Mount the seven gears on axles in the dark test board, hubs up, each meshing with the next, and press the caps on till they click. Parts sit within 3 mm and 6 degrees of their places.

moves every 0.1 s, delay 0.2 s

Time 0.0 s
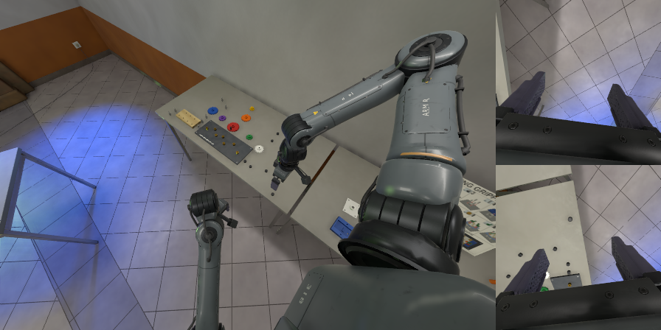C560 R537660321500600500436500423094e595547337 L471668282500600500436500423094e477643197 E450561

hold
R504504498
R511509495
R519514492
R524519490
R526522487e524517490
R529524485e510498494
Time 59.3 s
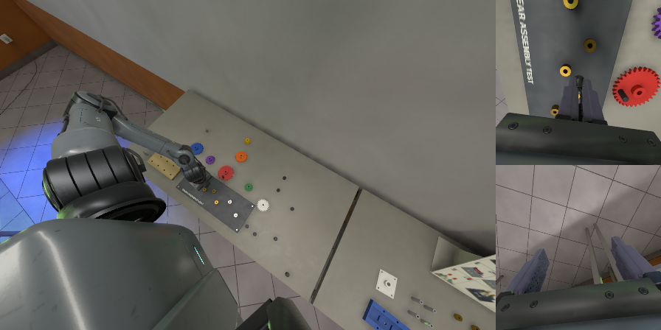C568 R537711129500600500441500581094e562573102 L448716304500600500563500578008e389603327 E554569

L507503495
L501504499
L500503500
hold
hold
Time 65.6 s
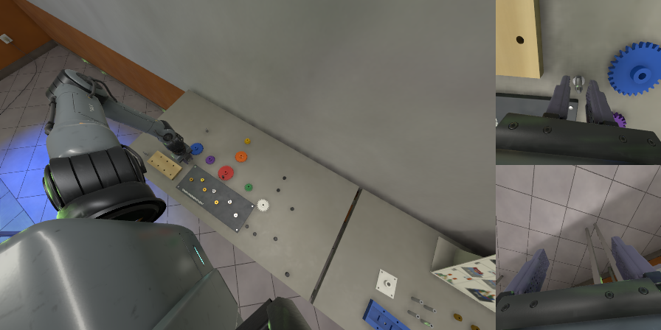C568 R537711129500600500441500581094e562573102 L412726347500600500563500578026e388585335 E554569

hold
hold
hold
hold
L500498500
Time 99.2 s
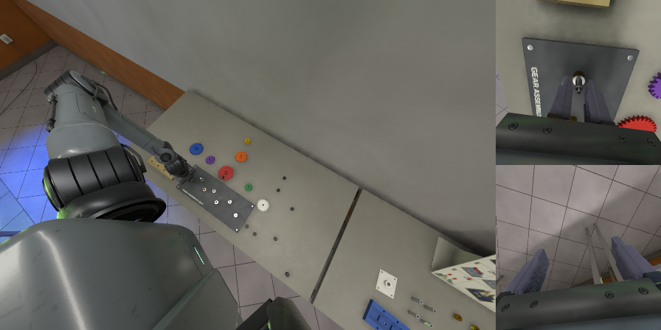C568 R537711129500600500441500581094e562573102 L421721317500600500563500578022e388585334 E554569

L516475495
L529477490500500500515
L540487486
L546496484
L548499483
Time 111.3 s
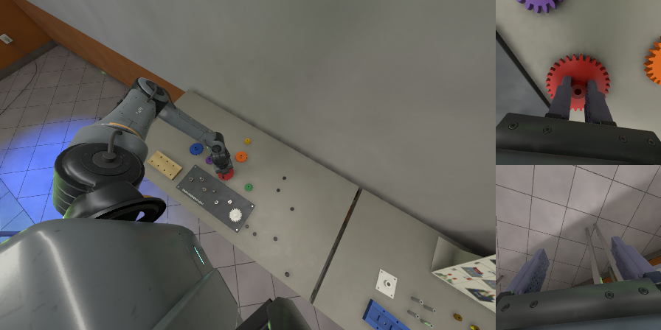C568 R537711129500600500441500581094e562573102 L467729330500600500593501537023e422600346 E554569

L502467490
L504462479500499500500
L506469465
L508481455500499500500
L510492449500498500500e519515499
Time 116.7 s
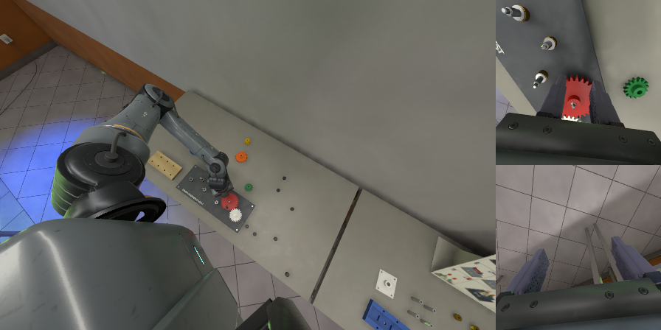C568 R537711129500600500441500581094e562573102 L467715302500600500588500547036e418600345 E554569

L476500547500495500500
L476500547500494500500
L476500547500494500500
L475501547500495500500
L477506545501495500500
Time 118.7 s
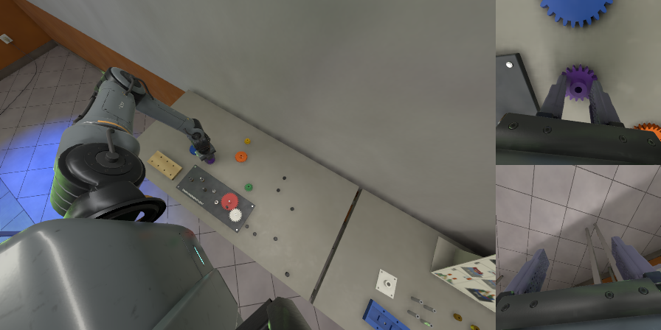C568 R537711129500600500441500581094e562573102 L443729350500600500577500563036e409592345 E554569

hold
L500500500
hold
hold
hold
L500498500
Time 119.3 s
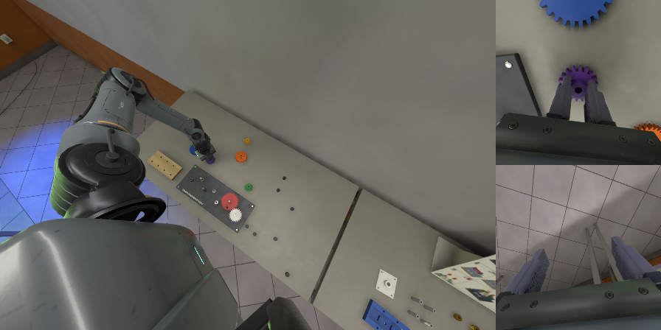C568 R537711129500600500441500581094e562573102 L443729350500600500577500563022e409592345 E554569

L500489499500498500500
L501479498500495500500
L502468491500491500500
L504462481500488500500
L507469467500486500500
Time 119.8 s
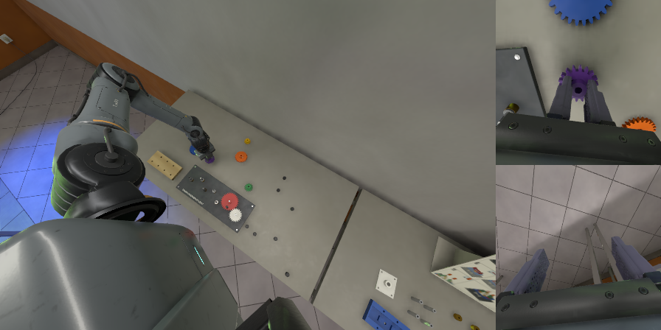C568 R537711129500600500441500581094e562573102 L443717347500600501570499571022e404585345 E554569

L511481456499485500500
L512491450499485500500
L512497449500486500500
L512500448500486500500
L512501448499485500500
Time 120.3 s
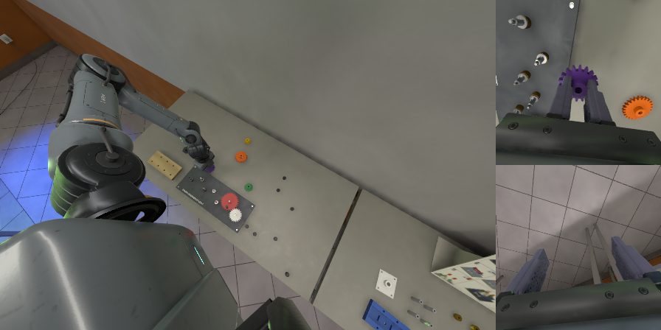C568 R537711129500600500441500581094e562573102 L449710324500600500550500587022e401583344 E554569

L512500448499485500500e517522501
L511500449500486500500
L512500452500487500500
L510501456499488500500
L507502467500490500500
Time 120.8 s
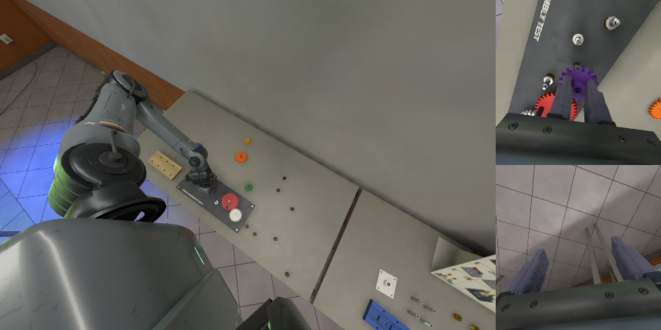C568 R537711129500600500441500581094e562573102 L455710296500600500524500597022e410597343 E554569

L504504479500494500500
L502505490500497500500
L501505498
L500503500
hold
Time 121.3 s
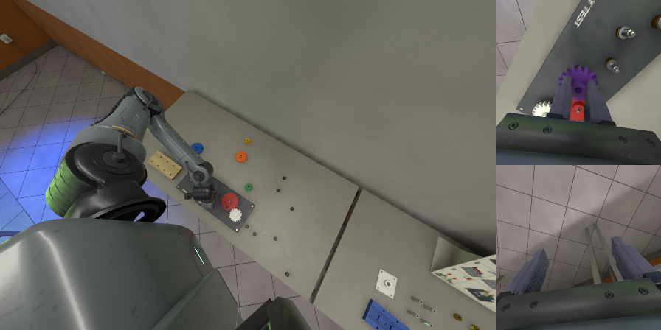C568 R537711129500600500441500581094e562573102 L458712286500600500514500599022e415605341 E554569

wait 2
L500501501
L500503500
L500504500500501500500
L500505500
L500505500
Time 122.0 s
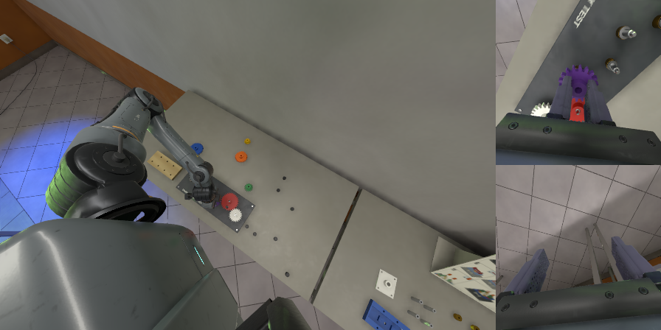C568 R537711129500600500441500581094e562573102 L458713285500600500514500599022e415606341 E554569

L500505500
L500505500
L500505500
L500505500
L500506500
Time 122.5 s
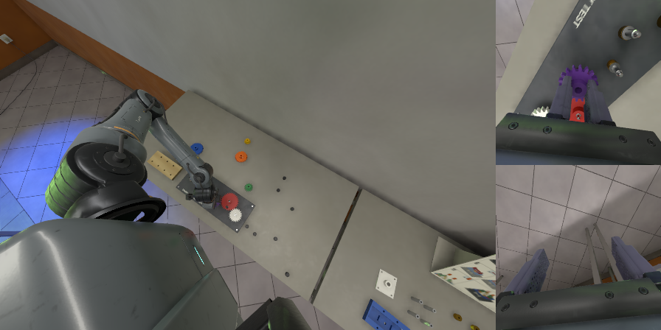C568 R537711129500600500441500581094e562573102 L458716285500600500515500599022e416607340 E554569

L500506500
L500505500
L500505500
L500505500
L500505500e505502500
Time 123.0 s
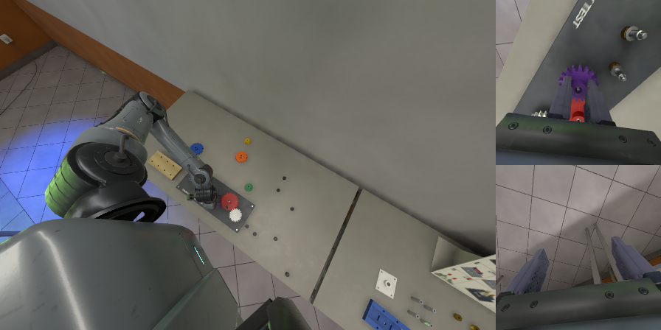C568 R537711129500600500441500581094e562573102 L458719286500600500515500599022e416608340 E554569

L500506500
L500504500
L500501500
L500501500
hold
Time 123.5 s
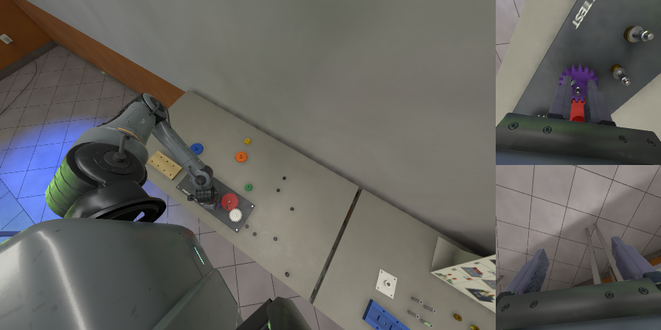C568 R537711129500600500441500581094e562573102 L458722286500600500515500599022e417609340 E554569

hold
L500500500
hold
hold
hold
L500500500500500500514
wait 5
L500496500
L500488500
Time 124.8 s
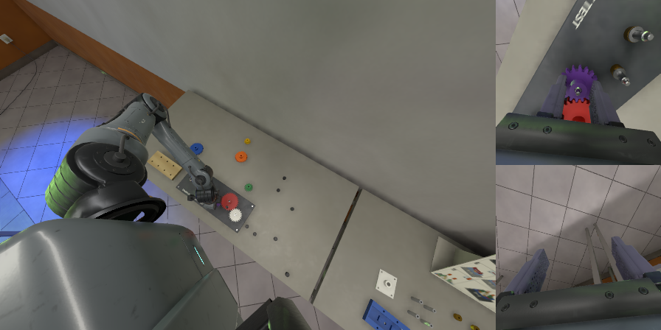C568 R537711129500600500441500581094e562573102 L458722286500600500515500599036e417609340 E554569

L503481506
L510481522
L516485536
L520492543
L521497546
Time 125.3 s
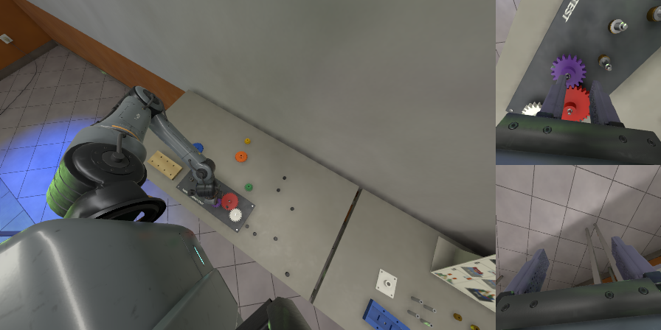C568 R537711129500600500441500581094e562573102 L462713294501600500515500599036e416602343 E554569

L522499546
L522500547e509491507
L521501547
L522500547
L521500546
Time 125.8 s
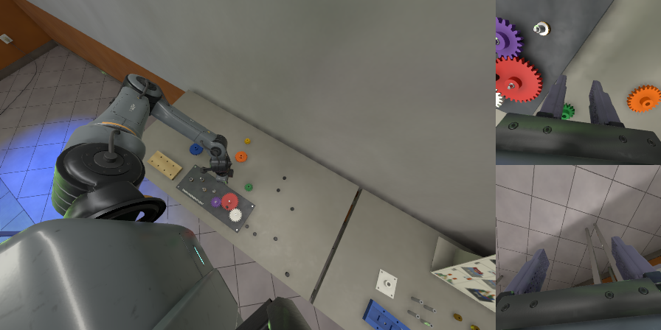C568 R537711129500600500441500581094e562573102 L475713323500600500515500599036e419597346 E554569

L521500546
L522501546
L521506545
L519514540
L514519531e525509499
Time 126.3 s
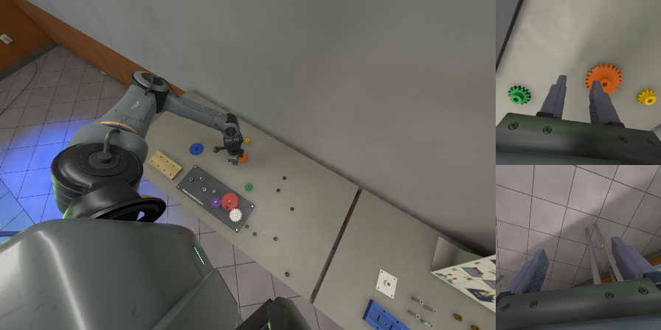C568 R537711129500600500441500581094e562573102 L485714346500600500515500599036e427597348 E554569

L508521516
L503517506
L499509500
hold
hold
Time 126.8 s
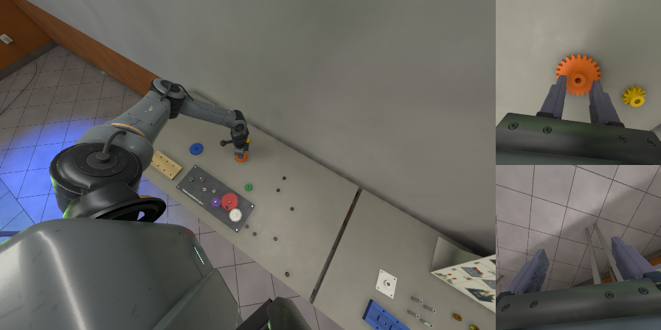C568 R537711129500600500441500581094e562573102 L489723355500600500515500599036e435602347 E554569

hold
L500507500
L500513500
L500514499
L501512500
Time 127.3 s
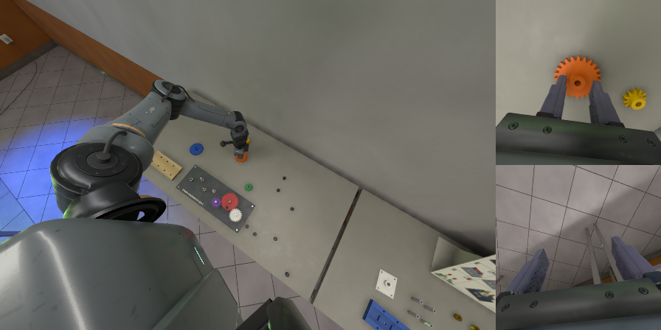C568 R537711129500600500441500581094e562573102 L489726355500600500515500599036e437604346 E554569

L500507500
L500502500
hold
L500500501500500500464
hold
hold
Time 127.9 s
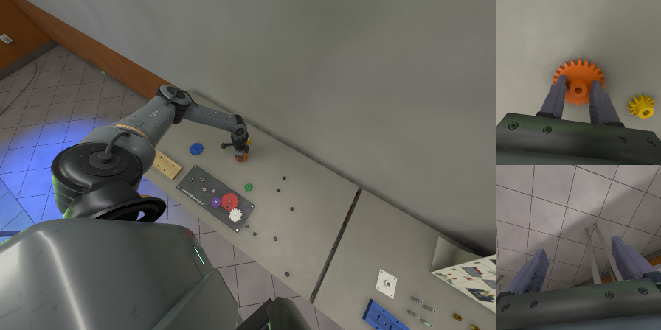C568 R537711129500600500441500581094e562573102 L489729355500600500515500599036e438606345 E554569

hold
hold
hold
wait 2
L500498500
L500489499
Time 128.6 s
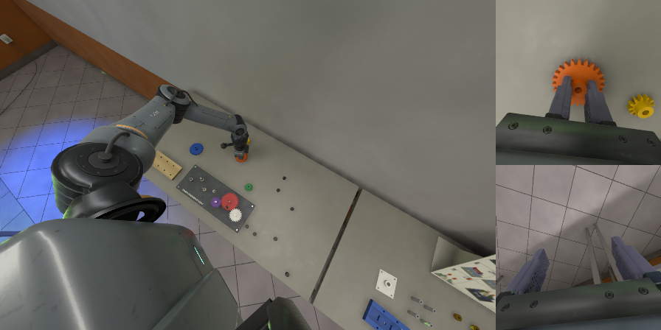C568 R537711129500600500441500581094e562573102 L489729355500600500515500599023e438606345 E554569

L499479498
L494468492
L489462484
L481469473
L475481463
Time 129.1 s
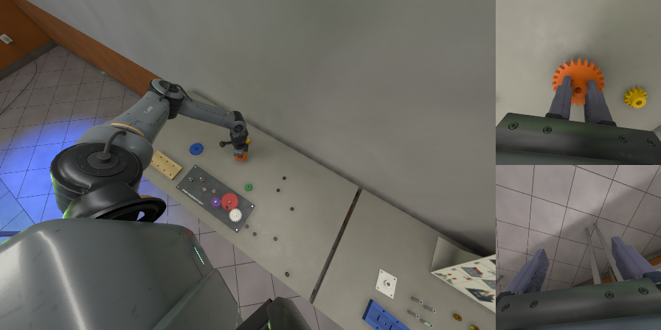C568 R537711129500600500441500581094e562573102 L488718352500600500515500599023e429598348 E554569

L471491457
L471497456
L471500456500499500500e483495497
L471500457
L471500457
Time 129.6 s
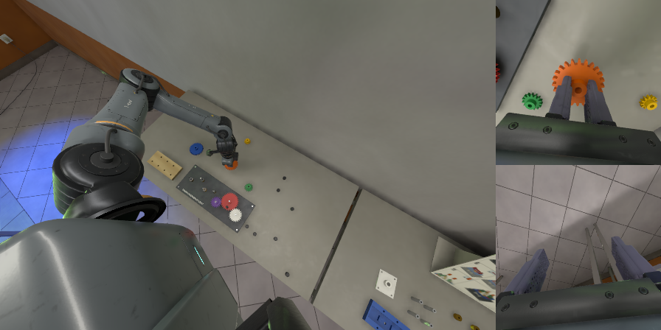C568 R537711129500600500441500581094e562573102 L473710331500600500514500599023e416593347 E554569

L471501457
L473501459499500500500
L475501463
L481502473
L488503482
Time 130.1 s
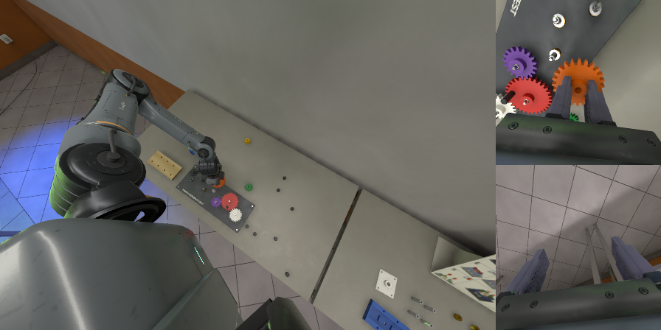C568 R537711129500600500441500581094e562573102 L458710307500600500514500599023e408593344 E554569

L495505491
L499505497
L500503500
hold
hold
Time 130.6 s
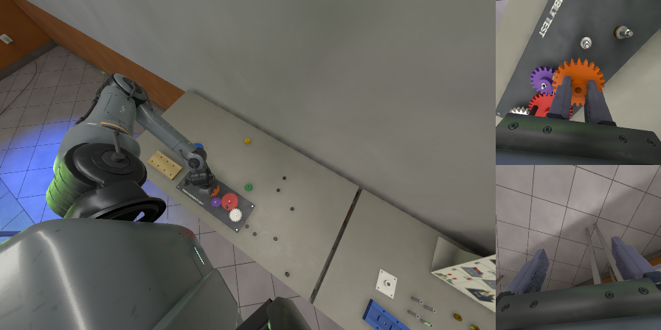C568 R537711129500600500441500581094e562573102 L453712300500600500514500599023e407595343 E554569

hold
L500501501500499500500
L500502501
L500504500
L500505500
L500505499
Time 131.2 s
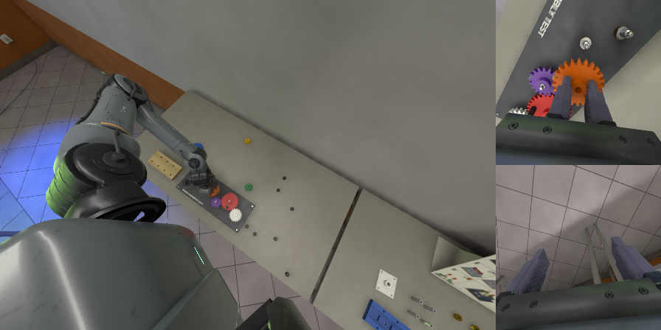C568 R537711129500600500441500581094e562573102 L453714301500600500513500599023e408596343 E554569

L500505500
L500505500
L500505500
L500505499
L500506500
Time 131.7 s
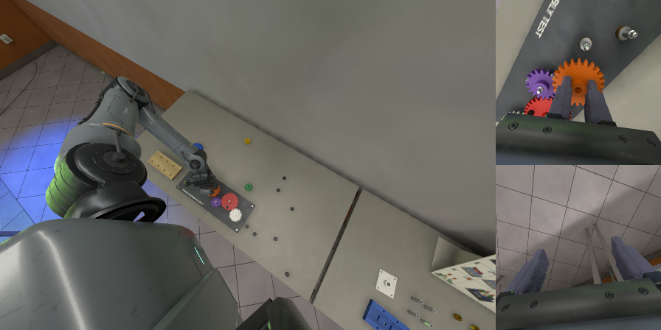C568 R537711129500600500441500581094e562573102 L453716301500600500513500599023e408597342 E554569

L500506501
L500505500e505502501
L500505500
L500505500
L500505500
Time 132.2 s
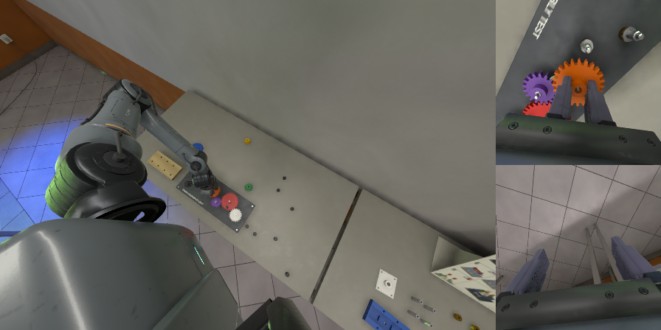C568 R537711129500600500441500581094e562573102 L453719301500600500513500599023e410599342 E554569

L500505500
L500504500
hold
hold
L500500500
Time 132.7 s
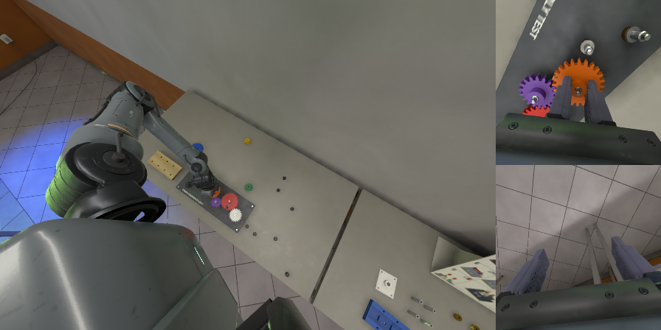C568 R537711129500600500441500581094e562573102 L453722301500600500513500599023e411600342 E554569

hold
hold
hold
L500500500500500500513
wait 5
L500496500
L500487500
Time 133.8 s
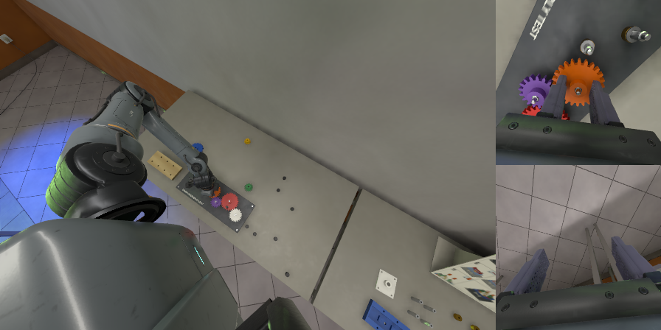C568 R537711129500600500441500581094e562573102 L453722301500600500513500599036e411600342 E554569

L503480507
L513481523
L521486538
L525492544
L526497546
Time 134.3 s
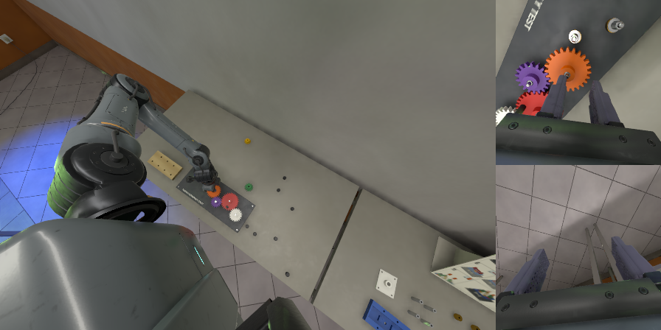C568 R537711129500600500441500581094e562573102 L458713310500600500513500599036e410594344 E554569

L527500546
L527500547
L527500547e519500506
L526500547
L527500546
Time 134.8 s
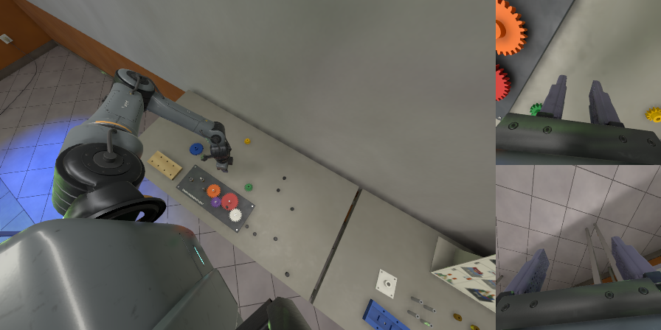C568 R537711129500600500441500581094e562573102 L474713339500600500513500599036e417594347 E554569

L526500546
L527500547
L527500547
L526501546
L525505544
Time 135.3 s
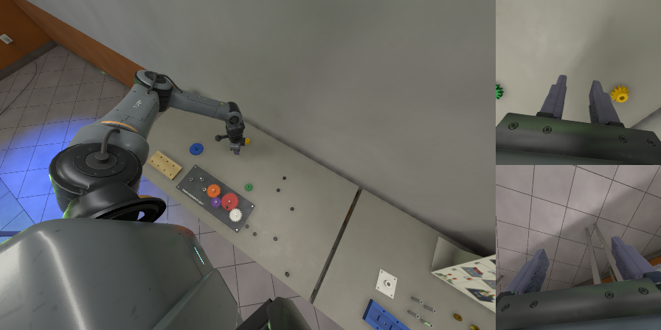C568 R537711129500600500441500581094e562573102 L489713365500600499513501599036e431597349 E554569

L524513541e547511494
L519520533e549512490
L510521519
L502518507
L499511501
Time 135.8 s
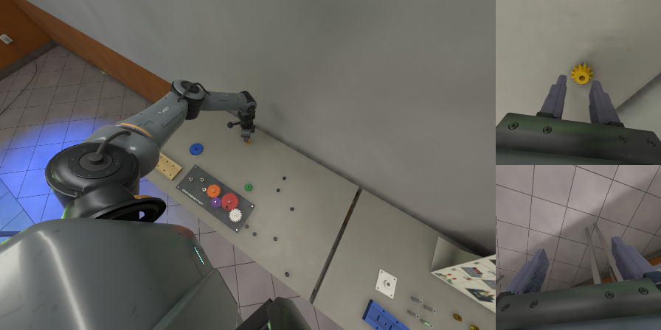C568 R537711129500600500441500581094e562573102 L499721382500600499513501599036e455604345 E554569

L500503500
hold
hold
L500507500
L500513500
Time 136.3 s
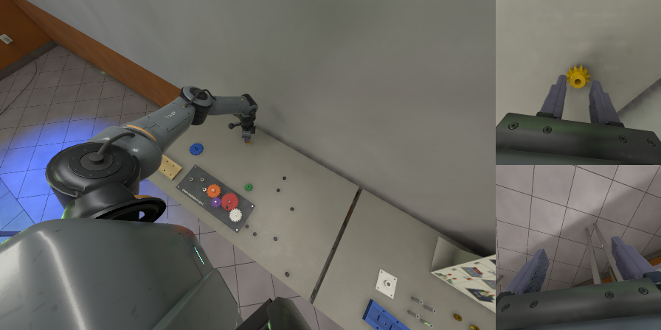C568 R537711129500600500441500581094e562573102 L499723382500600500513500599036e457605343 E554569

L500514499
L500512500
L499507501
L500502500
hold
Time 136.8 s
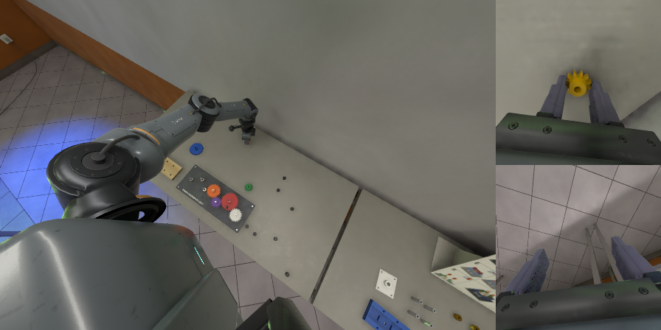C568 R537711129500600500441500581094e562573102 L499729382500600500513500599036e462610339 E554569

L500500501501500500464
hold
hold
hold
hold
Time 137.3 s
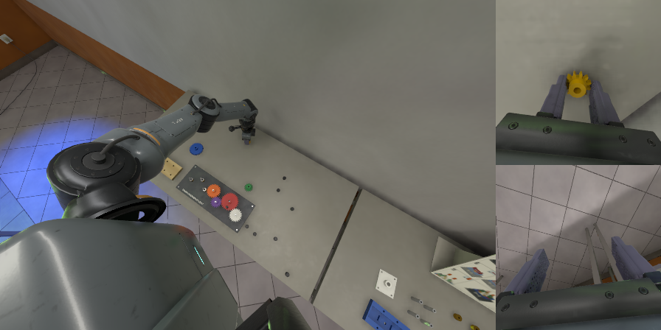C568 R537711129500600500441500581094e562573102 L499729382500600501513499599035e462610339 E554569

hold
L500498499
L500490499
L498480499
L494468493499500500500
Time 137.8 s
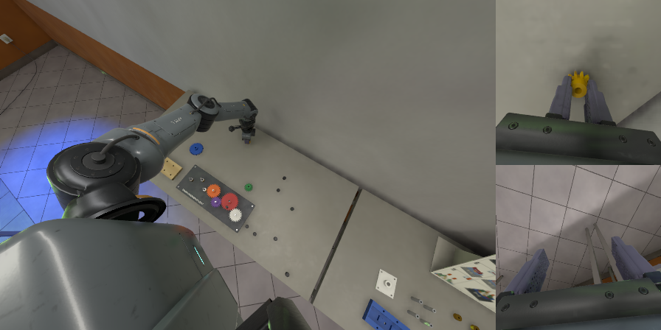C568 R537711128500600500441500581094e562573102 L499727382500600501513499599023e459608341 E554569

L488462485e454477519
L481468475500501500500
L474480465
L470491459
L469497459
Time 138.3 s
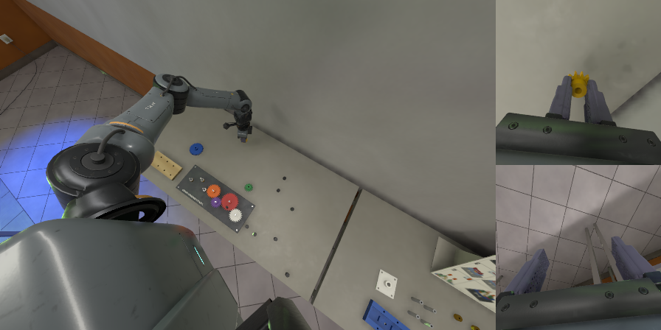C568 R537711129500600500441500581094e562573102 L490710371500600501514499599023e435597349 E554569

L469500458499501500500
L469501458
L469501459
L469500459499501500500
L469500458
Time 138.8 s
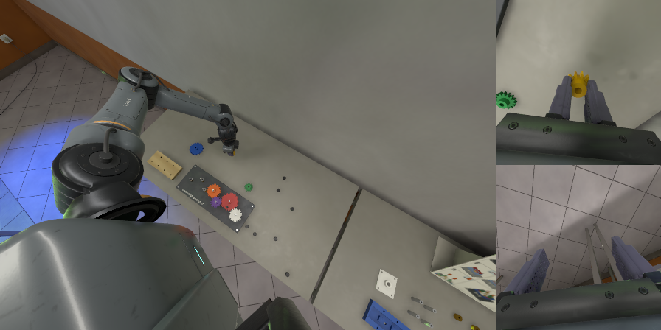C568 R537711129500600500441500581094e562573102 L473710348500600501515499599023e416592347 E554569

L469500459
L469500459
L469500459500501500500
L469500459
L470501459
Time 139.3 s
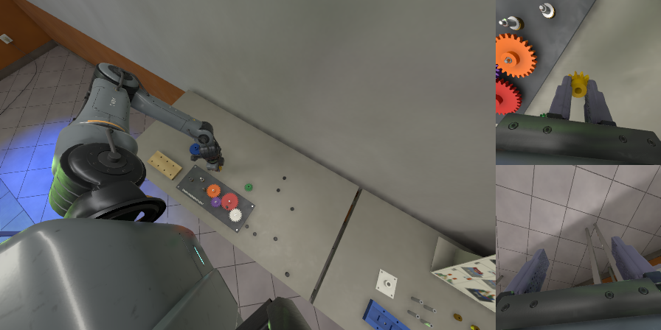C568 R537711129500600500441500581094e562573102 L456710325500600500516500599023e404588344 E554569

L472501462e491495497
L474501466499501500500
L481502475
L487504483
L494506492500500500500
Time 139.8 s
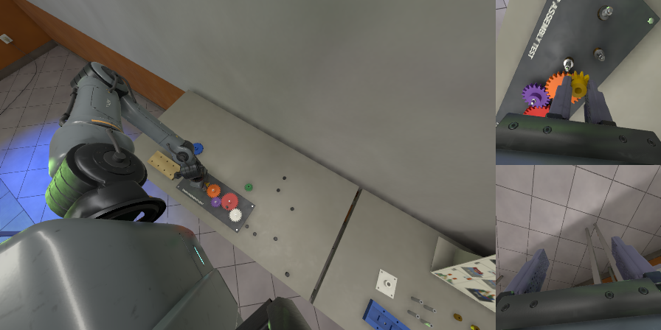C568 R537711129500600500441500581094e562573102 L441710305500600500517500599023e399586342 E554569

L499506498
L500503500
hold
hold
L500501500
L499502500
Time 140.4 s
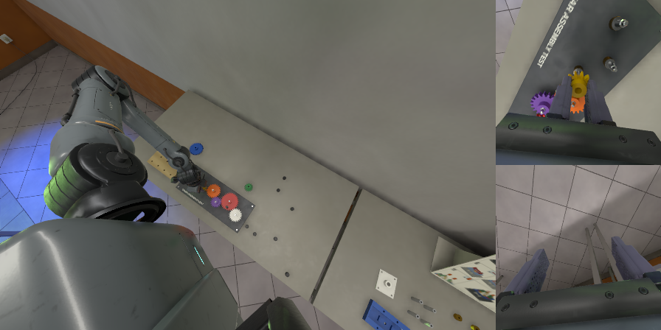C568 R537711129500600500441500581094e562573102 L440713303500600500517500599023e399587341 E554569

L499504500
L500505501
L500505501
L500505500
L500505499
